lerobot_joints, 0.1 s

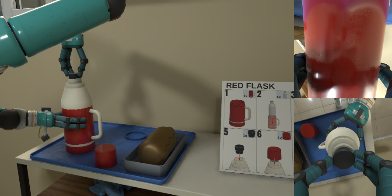R joints 113 65 -80 101 112 -91 -18, 451 -163 301, 1 3 -100, 20 98 3, 37, tips 0 -27 145, 12 27 147, -12 27 147. L joints 60 24 -78 108 -29 -51 -6, 452 -162 126, 72 -68 -14, 69 73 1, 104, tips 0 61 146, 12 -61 147, -12 -60 147. Torso joints 475. Base. Camera -357 -782 431, 90 38 -23, 38 -92 -3
{"right_j1.pos": 112.9, "right_j2.pos": 64.9, "right_j3.pos": -80.3, "right_j4.pos": 100.7, "right_j5.pos": 112.2, "right_j6.pos": -90.8, "right_j7.pos": -18.5, "right_grip.pos": 30, "right_thumb_x.pos": 0.0, "right_thumb_y.pos": -27.2, "right_thumb_z.pos": 145.0, "right_index_x.pos": 11.5, "right_index_y.pos": 27.2, "right_index_z.pos": 147.1, "right_middle_x.pos": -11.5, "right_middle_y.pos": 27.2, "right_middle_z.pos": 147.0, "left_j1.pos": 59.9, "left_j2.pos": 24.0, "left_j3.pos": -78.5, "left_j4.pos": 108.0, "left_j5.pos": -29.3, "left_j6.pos": -51.4, "left_j7.pos": -5.6, "left_grip.pos": 82, "left_thumb_x.pos": 0.0, "left_thumb_y.pos": 60.7, "left_thumb_z.pos": 145.6, "left_index_x.pos": 11.5, "left_index_y.pos": -60.6, "left_index_z.pos": 146.6, "left_middle_x.pos": -11.5, "left_middle_y.pos": -59.5, "left_middle_z.pos": 146.9, "t1.pos": 475.0, "forward.pos": 0.0, "left.pos": 0.0, "turn_left.pos": 0.0}

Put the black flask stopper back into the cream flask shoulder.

{"right_j1.pos": 113.1, "right_j2.pos": 64.8, "right_j3.pos": -80.2, "right_j4.pos": 100.4, "right_j5.pos": 112.4, "right_j6.pos": -91.1, "right_j7.pos": -18.5, "right_grip.pos": 40, "right_thumb_x.pos": 0.0, "right_thumb_y.pos": -36.2, "right_thumb_z.pos": 145.0, "right_index_x.pos": 11.5, "right_index_y.pos": 36.2, "right_index_z.pos": 146.1, "right_middle_x.pos": -11.5, "right_middle_y.pos": 36.2, "right_middle_z.pos": 146.0, "left_j1.pos": 59.9, "left_j2.pos": 24.0, "left_j3.pos": -78.5, "left_j4.pos": 108.0, "left_j5.pos": -29.5, "left_j6.pos": -51.4, "left_j7.pos": -5.6, "left_grip.pos": 70, "left_thumb_x.pos": 0.0, "left_thumb_y.pos": 17.4, "left_thumb_z.pos": 142.3, "left_index_x.pos": 11.5, "left_index_y.pos": -25.5, "left_index_z.pos": 145.9, "left_middle_x.pos": -11.5, "left_middle_y.pos": -23.7, "left_middle_z.pos": 146.0, "t1.pos": 474.8, "forward.pos": -0.1, "left.pos": -0.1, "turn_left.pos": 0.0}
